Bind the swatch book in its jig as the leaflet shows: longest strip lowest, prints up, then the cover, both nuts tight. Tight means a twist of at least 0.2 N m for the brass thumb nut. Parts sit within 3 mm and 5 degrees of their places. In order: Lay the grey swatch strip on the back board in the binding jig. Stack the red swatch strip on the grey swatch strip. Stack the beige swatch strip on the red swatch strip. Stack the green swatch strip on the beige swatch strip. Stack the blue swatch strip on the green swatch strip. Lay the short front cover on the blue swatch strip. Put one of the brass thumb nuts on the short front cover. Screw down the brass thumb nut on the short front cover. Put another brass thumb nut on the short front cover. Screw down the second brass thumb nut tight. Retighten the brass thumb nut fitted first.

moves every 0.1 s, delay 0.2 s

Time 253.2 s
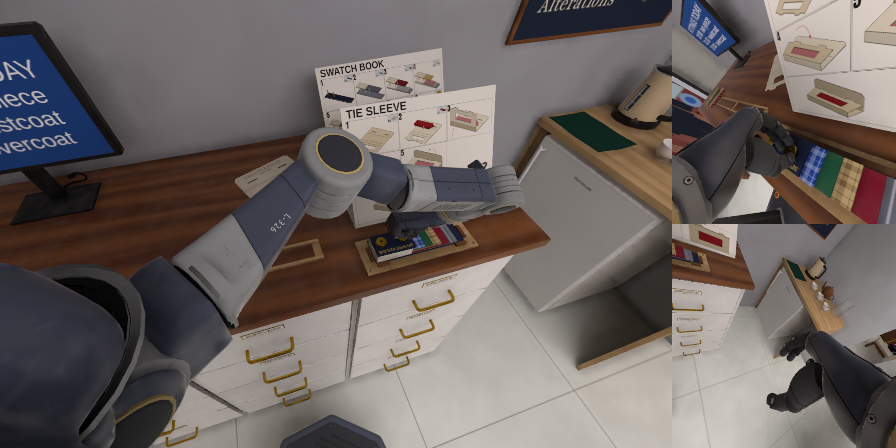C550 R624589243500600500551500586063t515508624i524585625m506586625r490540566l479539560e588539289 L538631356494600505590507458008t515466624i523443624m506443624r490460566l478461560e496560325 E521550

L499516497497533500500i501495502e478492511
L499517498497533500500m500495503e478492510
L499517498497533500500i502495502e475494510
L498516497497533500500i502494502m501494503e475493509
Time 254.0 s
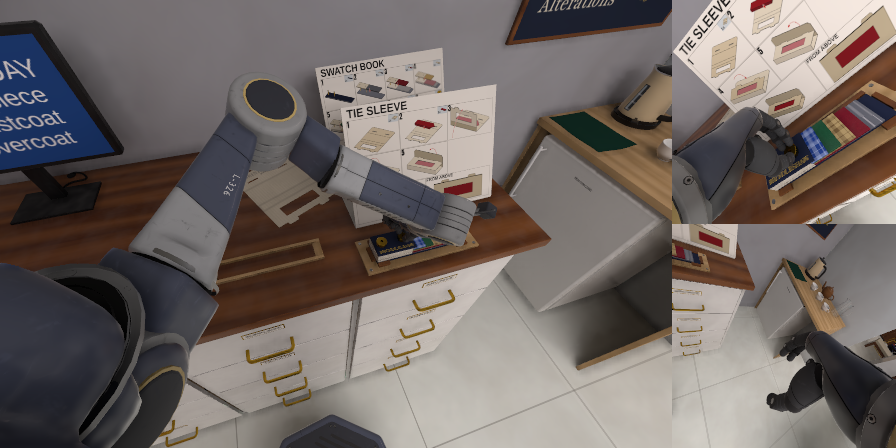C550 R624589243500600500551500586063t515508624i524585625m506586625r490540566l479539560e589539289 L538631356499600508516508402008t515466624i523443624m506443624r490460566l478461560e475548334 E521550

L498517498497533501500t500499500e472497504
L499517498497533501500i503492502m500492503e472498503
L499517497497533501500t498499500m500491503e474500502
L499517497497533502500i504491502e478500501
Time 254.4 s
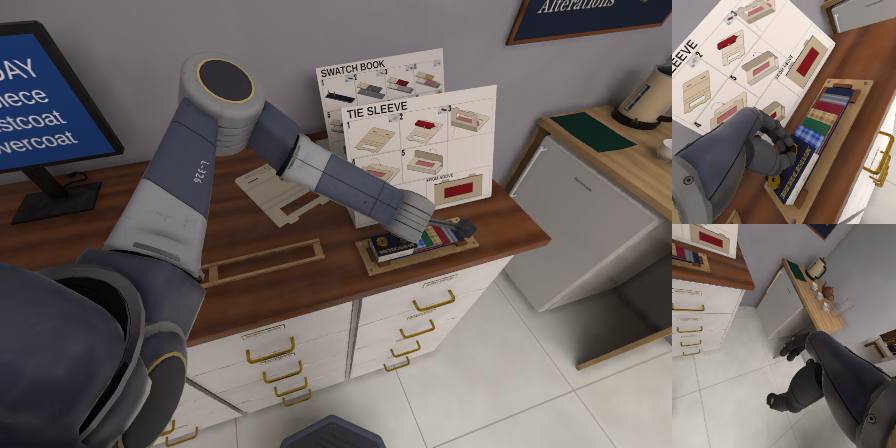C550 R624589243500600500551500586063t515508624i524585625m506586625r490540566l479539560e589539289 L538631356502600508469508405008t518466624i523443625m506442625r490460566l478461560e463543336 E521550

L498516499498531502500t496501500i499502499m501492504e486496499
L498513500499520501500t495503501i498505499
L498509500t494503501i498506498m502491505
L498504500t492504502e493507502
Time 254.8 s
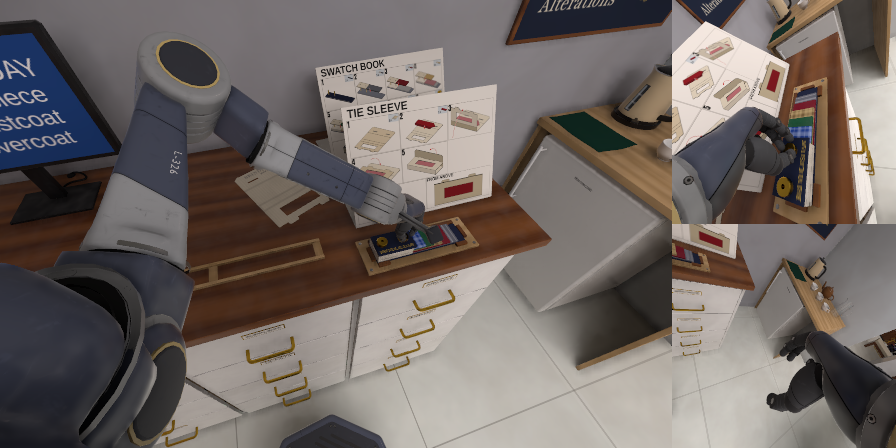C550 R624588243500600500551500586063t515508624i524585625m506586625r490540566l479539560e589539289 L538631356504600505431506428007t519462623i525437627m506442624r490460566l478461560e454538335 E521550

L498498500t491508501i499499499m502487505e491507502
L497496500t492509501i500497500m501486505e493503501
L498495499t498506500m501489503
Lt503501500m499503498
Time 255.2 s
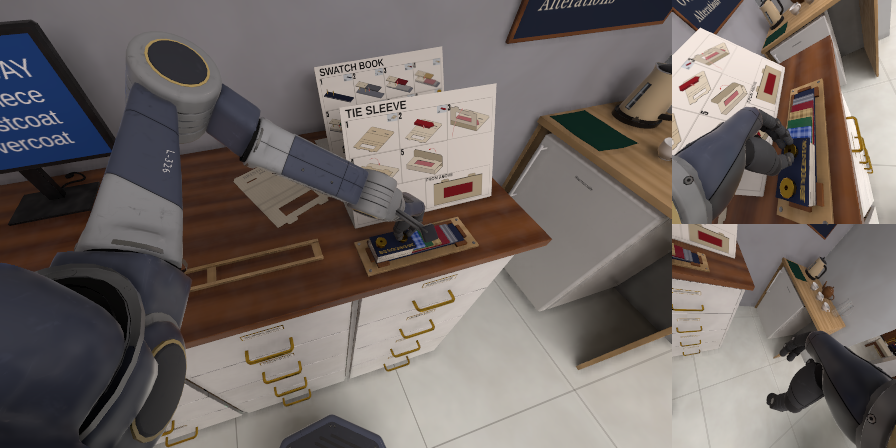C550 R624589243500600499551500586063t515508624i524585625m506586625r490540566l479539560e588539287 L537630355503600504429505430015t512467625i523440625m507434628r490460566l478461560e450538334 E521550

Lt504498499m499508496
Lm499508497
hold
Lt501500500
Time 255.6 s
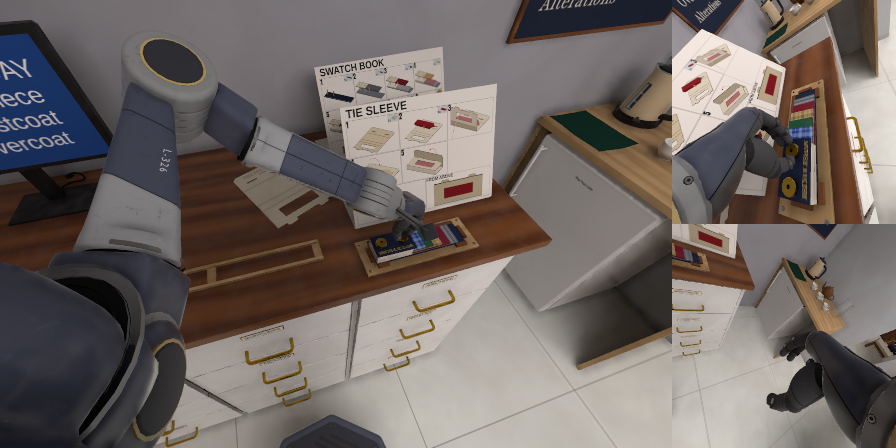C550 R624589242500600500551500586063t515508624i524585625m506586625r490540566l479539560e589539287 L537629354503600504429505430018t514469624i524438625m507435626r490460566l478461560e449537333 E521550

hold
hold
L499501499
hold
L499500499
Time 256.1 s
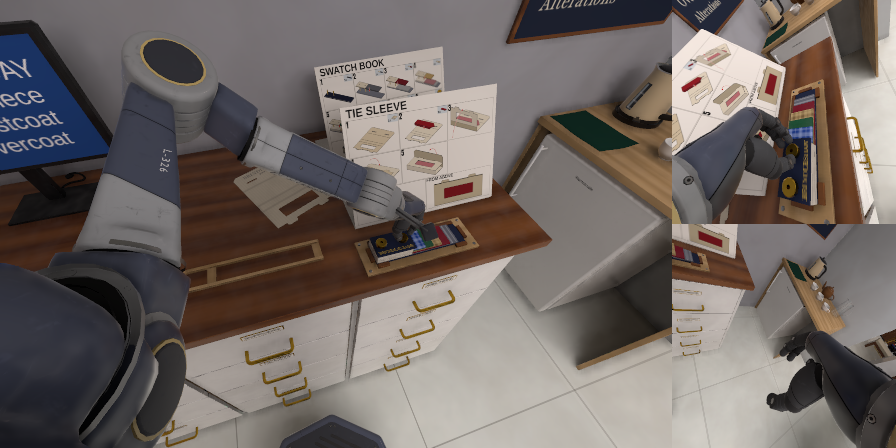C550 R624589242500600500551500586063t515508624i524585625m506586625r490540566l479539560e588539287 L537629354503600504429505430016t515469624i524438625m506437626r490460566l478461560e449537333 E521550

hold
hold
L499500499500486500500t500498500i500501500m500502499
L499500498500472499500t501490497i499505498m500506497r500500499l501500498e515511503
L500499498500468499500t500498500i500501500m500502500r499500500l501500500
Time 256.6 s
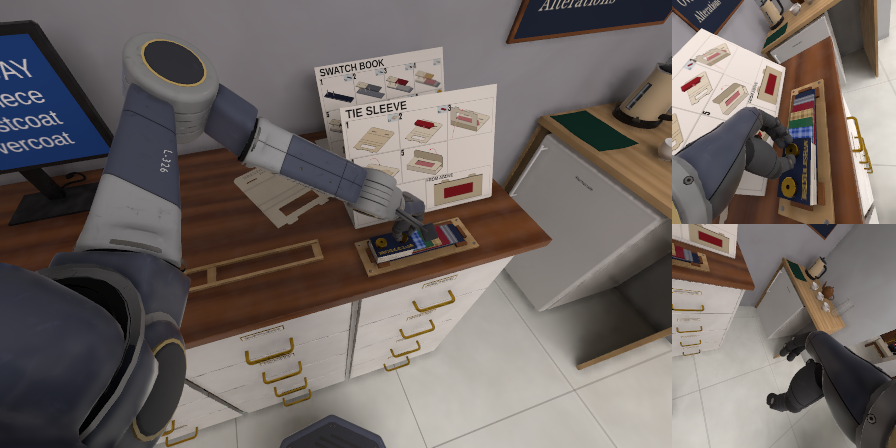C550 R624589242500600500551500586063t515508624i524585625m506586625r490540566l479539560e588539287 L537630355503600504431505428016t515469624i524438625m506437626r490460566l478461560e449538333 E521550

L500499499500467500500t501490497i499505499m500505499r500500498l500500499e530507500
L500500499500467501500t500503501i500500501m500499501r500500501l500500501
L501499499501467501500t500497499i500501499m500502499r500499500l500500499
L500499499500467500500t501491497i499504498m499505498r500499498l500500498e532512497
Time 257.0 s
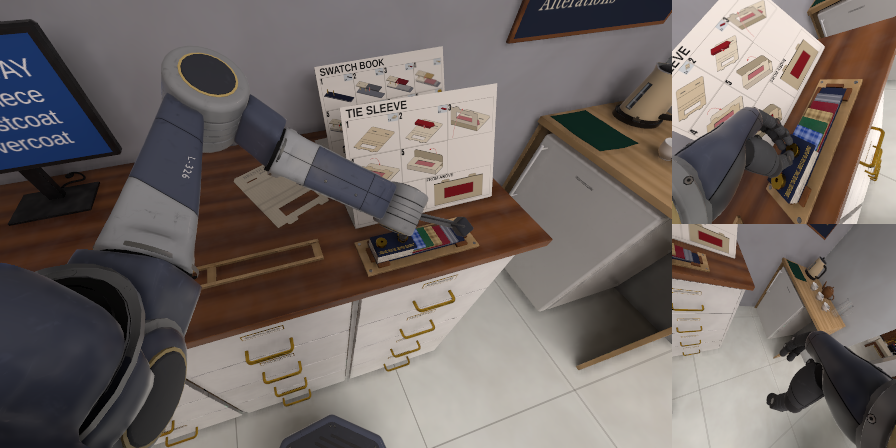C550 R624588242500600500551500586063t515508624i524585625m506586625r490540566l479539560e588539287 L537629354502600505472505404004t516461622i523442624m506442624r490460565l479461559e458541334 E521550

L500501498500469500500t500501500i500500501m500500501r500500501l500500501
L499504499500481500500t500498500i500502501m500501500r500500499l500500499
L499506499t500495498i500504499m500503499r500500497l501499498
L498508500t499506502i501498500m500497501r500500501l500500501e505503499
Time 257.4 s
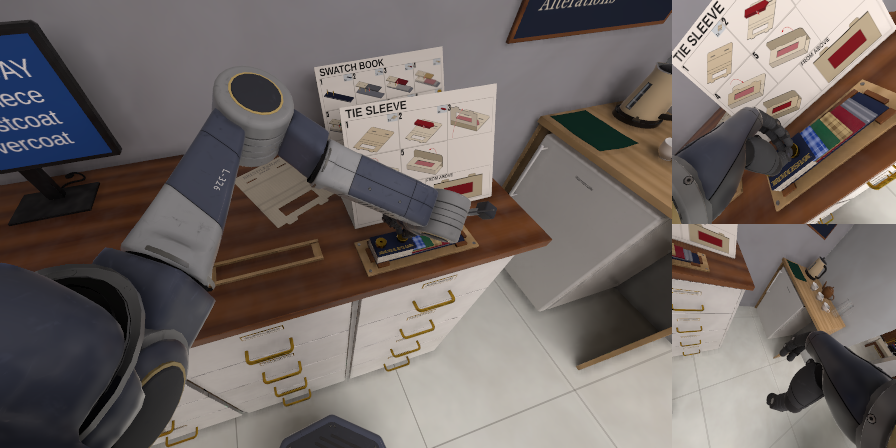C550 R624589242500600500551500586063t515508624i524585625m506586625r490540566l479539560e588539287 L538630354499600505518505402000t516459622i523443625m506444624r490459565l478461559e471546333 E521550

L498511499500500500500t499508503i501496501r500500502l500500502
L498514497t499509503i501494502l500500502
L498516498499503501500t499511504i501493502m500495502r500500501
L498517498498515501500t499514505i501493503m500494503
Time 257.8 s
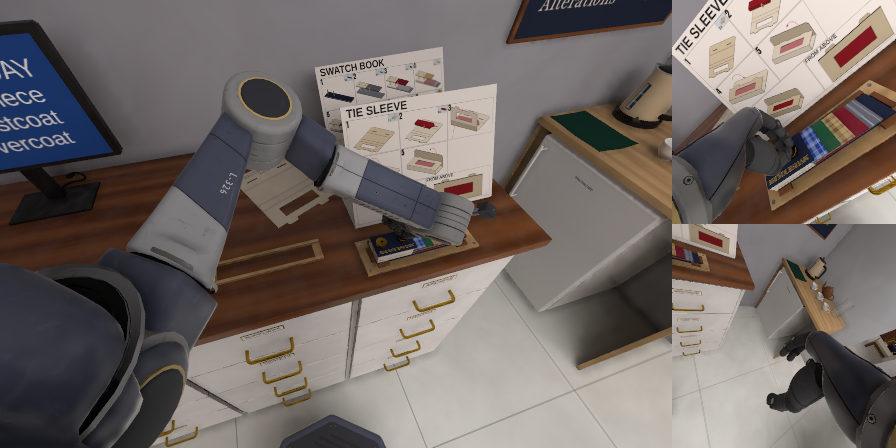C550 R624589243500600500551500586063t515508624i524585625m506586625r490540566l479539560e589539288 L538631355500600507521506402000t516456621i523445624m506445623r490459565l478461559e474547334 E521550

L498517499498527501500t499516505i502492503e479499505
L497517499498533501500t498518505i502492503m501493503e474497505
L497518498498535502500t498520505i502491503e472497504
L497518497498535502500t497522505i502491503m501493503e472498503
